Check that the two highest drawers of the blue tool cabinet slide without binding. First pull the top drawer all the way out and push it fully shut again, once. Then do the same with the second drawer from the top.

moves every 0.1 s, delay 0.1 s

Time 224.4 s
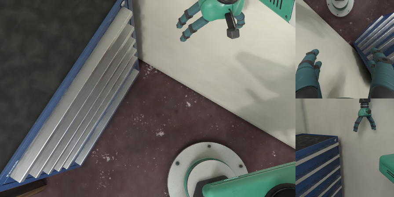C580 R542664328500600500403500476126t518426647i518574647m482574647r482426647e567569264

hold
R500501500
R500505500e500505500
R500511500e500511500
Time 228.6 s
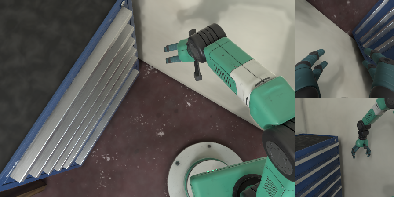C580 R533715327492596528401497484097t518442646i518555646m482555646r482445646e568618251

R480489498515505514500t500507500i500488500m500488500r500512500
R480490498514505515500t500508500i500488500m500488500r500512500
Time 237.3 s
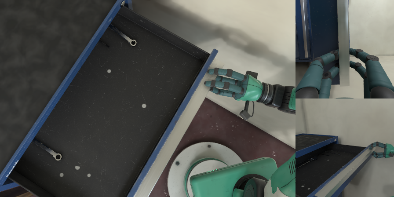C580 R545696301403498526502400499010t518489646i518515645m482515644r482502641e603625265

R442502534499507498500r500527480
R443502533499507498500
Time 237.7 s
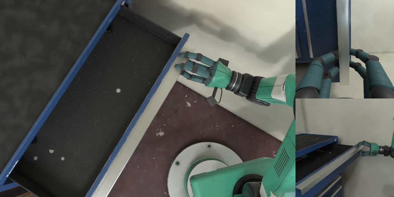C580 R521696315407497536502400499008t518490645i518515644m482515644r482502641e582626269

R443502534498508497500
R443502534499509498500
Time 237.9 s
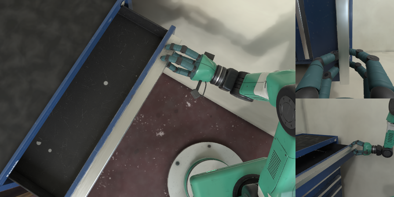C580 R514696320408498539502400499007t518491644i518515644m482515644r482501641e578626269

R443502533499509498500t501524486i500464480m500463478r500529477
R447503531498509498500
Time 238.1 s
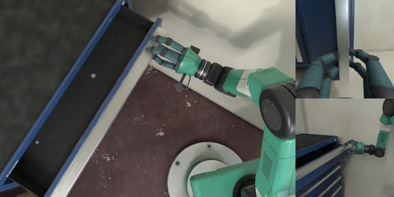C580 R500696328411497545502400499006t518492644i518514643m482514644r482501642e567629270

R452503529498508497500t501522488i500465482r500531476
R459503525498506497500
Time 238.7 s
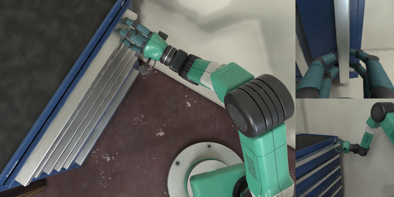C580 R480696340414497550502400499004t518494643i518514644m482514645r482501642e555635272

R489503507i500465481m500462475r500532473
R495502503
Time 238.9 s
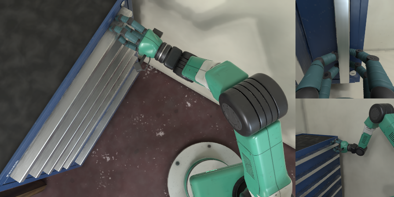C580 R479696341414497550502400499004t518494643i518514644m482514645r482501642e554636272

hold
Rt500518490i500465482m500462476r500531475
hold
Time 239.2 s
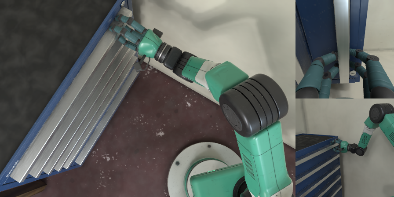C580 R478696341414498551502400499004t518494643i518514644m482514644r482501642e554636272

hold
R497503502t500509496i500481493m500479490r500517489
R499503501t501500500i500499500m500499500r500501500
Rt500498500i500502500m500502500r500498500
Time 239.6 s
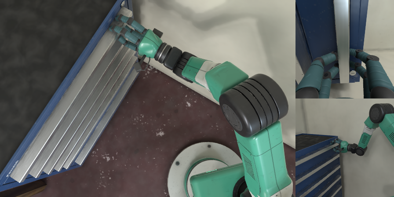C580 R479696341414498551502400499006t518493644i518515644m482515645r482501642e554636272

R499502501t500496500i500503500m500503500r500496500
R500501500499501498500t500487501i500509500m500509500r500481502
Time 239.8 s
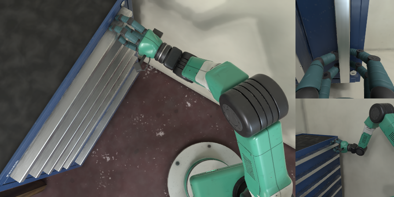C580 R478697341414499551501400500010t518492644i518518645m482518645r482499642e554635271

R502501499t500475502i500521501m500521501r500469504
R507501495t500479502i500523501m500523501
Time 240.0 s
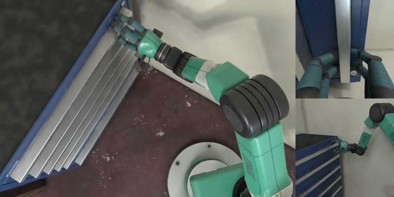C580 R479697341414500551500400500028t519481645i518525645m482525646r482486644e554635271

R514501492i500512502m500511501
R523505486t500496501i500500501m500499500r500492501
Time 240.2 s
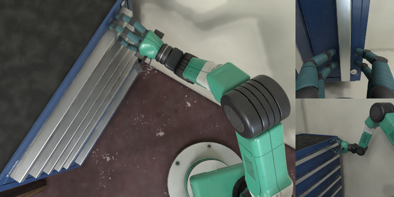C580 R481697340414500552500400500053t518469646i518538646m482538646r482471646e555634270

R529511483m500495500
R530524482500499500500r500498501
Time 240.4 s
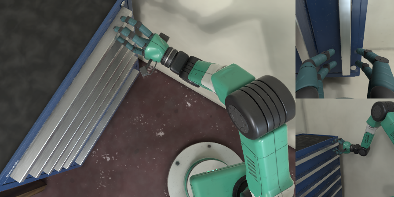C580 R485698337414500552500400500052t518468646i518536647m482536646r482469646e556633270

R527536484
R516547491
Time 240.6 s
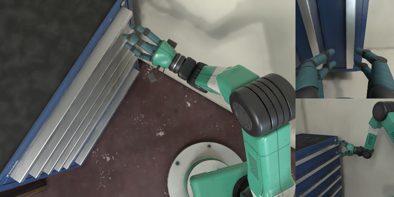C580 R492705333414500551500400500050t519468647i518534647m482534646r482467647e559635274

R505550497500499499500i500499500
R495545503
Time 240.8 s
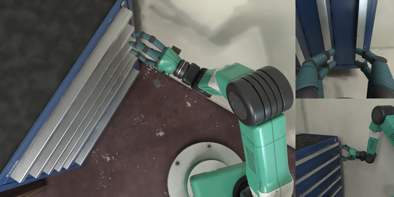C580 R494715332414501551499400500050t519468647i518534647m482533646r482467647e557642280

R492535505500499500500
R493519503
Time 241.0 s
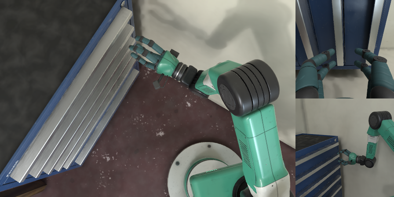C580 R492722333414501550499400500050t519468647i518533647m482533646r482467647e555648284

hold
hold
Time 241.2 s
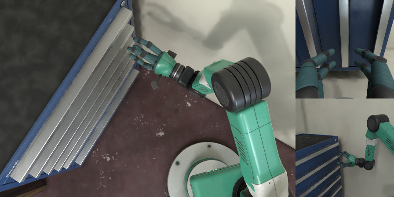C580 R491724333413501550500400500050t519468647i518533647m482533646r482467647e554650285

hold
hold
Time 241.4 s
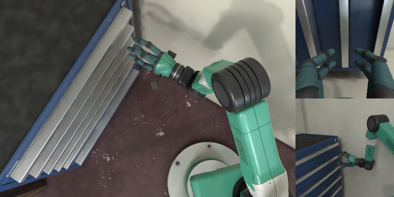C580 R491724333413501550500400500050t519468647i518533647m482533646r482467647e553650285

R490500506500501500500t500505500i500495500m500495500r500505500
R480500512500502501500
R475501515t500505500i500495500m500495500r500505500
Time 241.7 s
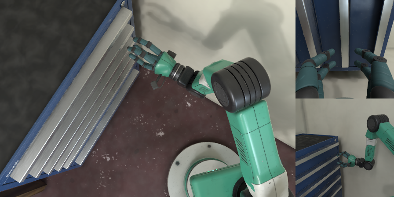C580 R491724334414501550500400500048t518468647i518533647m482533646r482468647e553650285

R478501513500501500500t500505500i500495500m500495500r500505500
R484500510t500505500i500495500m500495500r500505500
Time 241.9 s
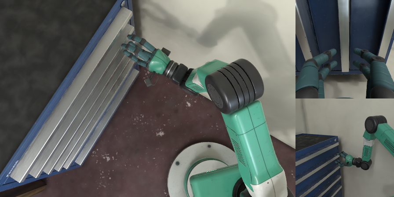C580 R484724338414500551500400500040t518473647i518529647m482529647r482472647e549652284

R489500506t500505500i500495500m500495500r500505500
R495500504t500505500i500495500m500495500r500505500
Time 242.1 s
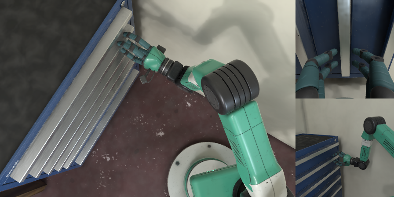C580 R482724339414500552500400500035t518475647i518526647m482527646r482474647e548653284

Rt500505500i500495500m500495500r500506500
Rt500505500i500495500m500495500r500505500
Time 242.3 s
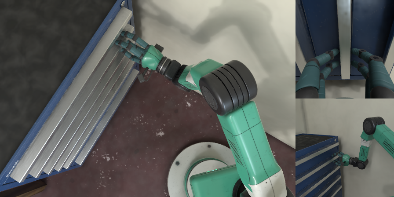C580 R481724340414500552500400500028t518479647i518523647m482523646r482478647e547653284

Rt500505500i500495500m500495500r500506500
Rt500505500i500495500m500495500r500506500
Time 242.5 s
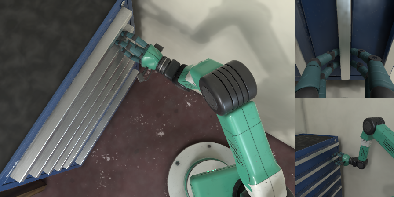C580 R480724340414500552500400500022t519482647i518520647m482521647r482481647e547653284

Rt500505500i500499500m500499500r500506500
Rt500505500m500501500r500506500
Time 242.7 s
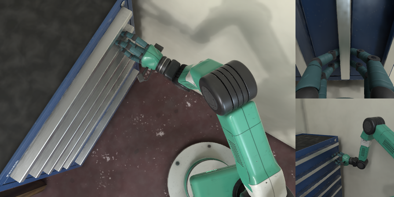C580 R481724340414500552500400500018t519485647i518519647m482519647r482484647e547653284

Rt500505500r500506500
Rt500499500r500506500
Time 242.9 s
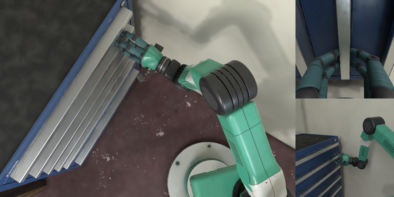C580 R481724340414500552500400500016t519488647i518520647m482520647r482487647e547653284

Rt500499500r500506500
Rr500506500
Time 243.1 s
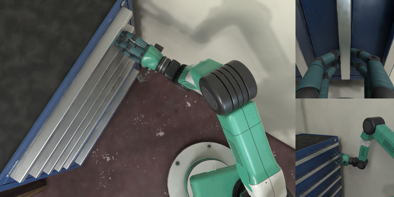C580 R481724340414500552500400500016t519488647i518520647m482521647r482490647e547653284

Rt500508497i500489496m500490497r500509496
Rt500519491i500473488m500474489r500523486
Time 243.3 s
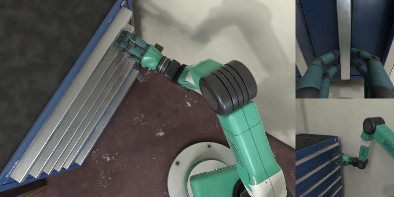C580 R481724340414500552500400500017t519487647i518520647m482521647r482493647e547653284

Rt500528484i500460477m500461478r500535474
Rt500528483i500459475m500460476r500535473
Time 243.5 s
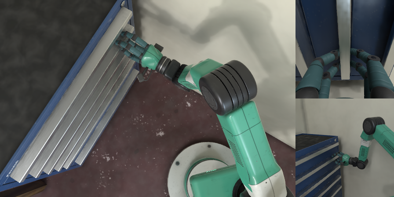C580 R480724340414500552500400500012t519490646i518518646m482518646r482495646e547653284

Rm500462478r500532477
Ri500463479m500465480r500528481
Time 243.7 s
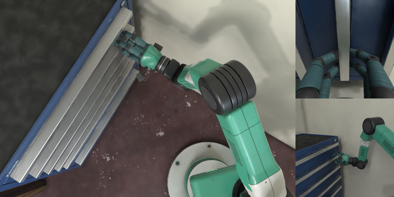C580 R480723340414498552501400499007t519492645i518515644m482515644r482500642e547654285

R506502496
R510502494r500527482
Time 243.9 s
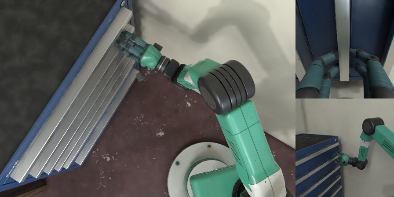C580 R480723340414497552502400498007t519492645i518515644m482515644r482500642e547654285

R516502490
R523502485
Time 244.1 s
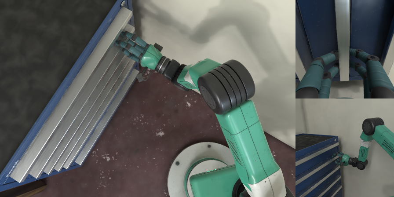C580 R480723340414497552502400498007t519492645i518515644m482515644r482500642e547654285

R532502480497499497500i500463478m500464479r500530478
R539502476497496496500
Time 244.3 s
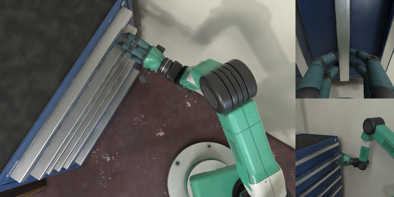C580 R485723337414497552502400498007t519492645i518515644m482515644r482500642e550653285

R544502474496494495500
R549502471496493494500
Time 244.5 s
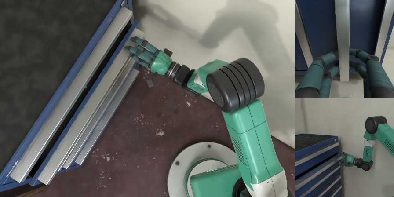C580 R490723334414497550502400498007t519492645i518515644m482515644r482500642e553652286

R553502469495492494500r500528480
R554502468495491494500
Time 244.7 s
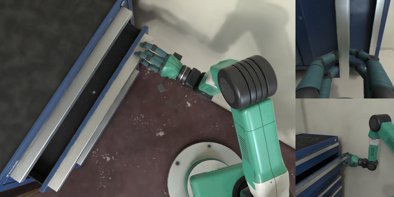C580 R499723329412499547500400499008t519491645i518515645m482515644r482501642e559649287

R554502468495491494500m500465481r500527481
R553502468496491494500
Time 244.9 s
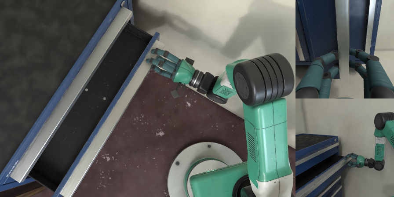C580 R511723322409502542498400501009t519490646i518515645m482515643r482501641e572646288

R553502468495490494500
R553502469495490493500t500529482r500525483
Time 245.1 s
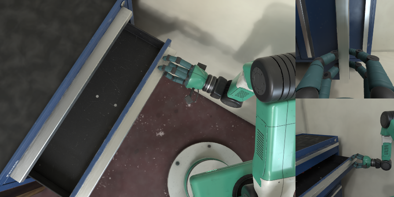C580 R518723317408503539497400502010t519489646i518515645m482515643r482501641e577646289

R553502468495489493500
R552502468495489494500t500530481i500462477r500524485
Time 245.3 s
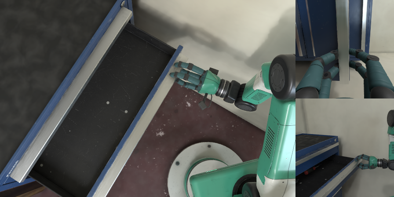C580 R530723310406507534494400503011t519489647i518515645m482515643r482502640e592643288

R551502469495489494500
R548502471495490494500
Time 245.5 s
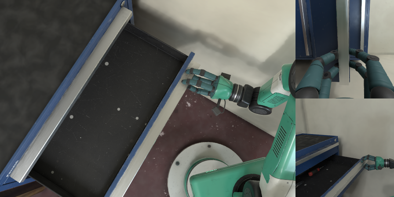C580 R540723304405508529493400505011t519488647i518515645m482516643r482502640e602642285

R543502474495490494500
R535502478495491494500t499532480m500465483r500523486
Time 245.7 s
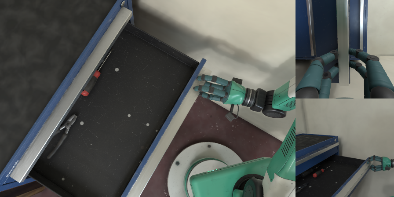C580 R547723300404510526492400505012t519487647i518515645m482516643r482502640e607642284

R528502482495492495500
R521503486496492495500t500533479i500463477m500466485
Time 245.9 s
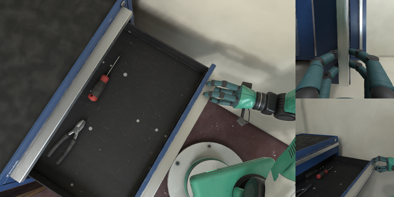C580 R554723296403511523490401506012t519487647i518515645m482516642r482502640e614641281

R516503489
R513502491496494495500
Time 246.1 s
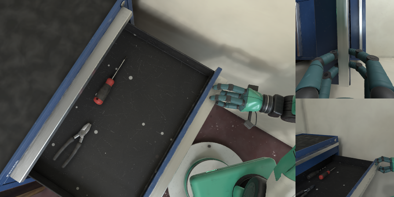C580 R559723293403512520489401506013t518487648i518515645m482516642r482502641e619640278

R509502493i500462476r500522487
R508502494t500532480m500463482r500527480
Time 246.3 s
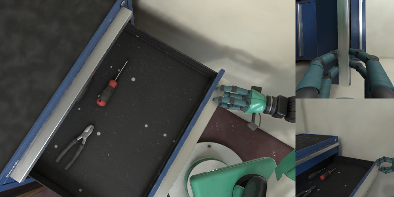C580 R560723292403513520489401507013t518486648i518516646m482517642r482502641e620640277

hold
hold
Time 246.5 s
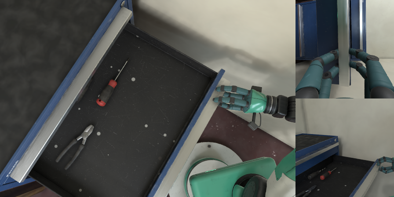C580 R560723292403513519488401507014t518486648i518516646m482517643r482502641e620640277

R497502500497497497500
R486502507498498497500
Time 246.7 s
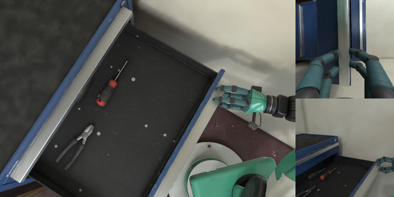C580 R560724292403513519488401507014t518486648i518516646m482517643r482502641e620640277

R472502516499501498500
R458502524499503498500t501532481i500462477m500464484
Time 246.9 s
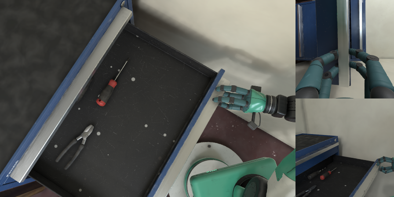C580 R558723293403512520489401506013t518487647i518515645m482516641r482502641e616640280

R449502529499504499500
R445502532500505499500
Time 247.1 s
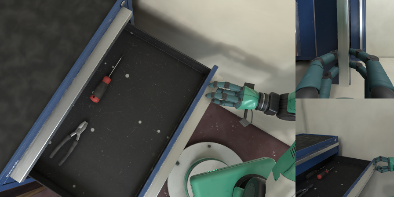C580 R550723298403511524491401506012t518487647i518515645m482516642r482502641e607641283

R443502533500506499500
R443502533501507499500t500530482m500464482
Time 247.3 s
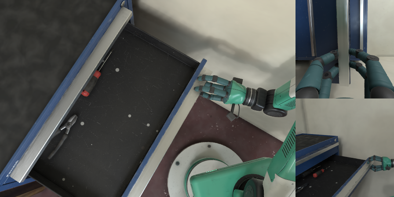C580 R539723304404509528492400505011t518488647i518515645m482516643r482502641e596642287

R443502533501507500500
R442503533500508500500i500463478m500464481r500528478
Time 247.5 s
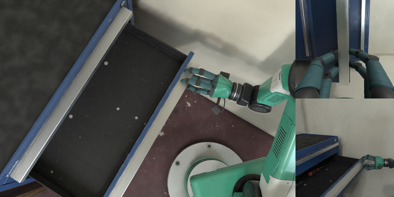C580 R532723309405507531493400504011t518488646i518515645m482516643r482502641e591643287

R443503533500508500500
R443503533500509500500t500527484i500464480m500464480r500529477
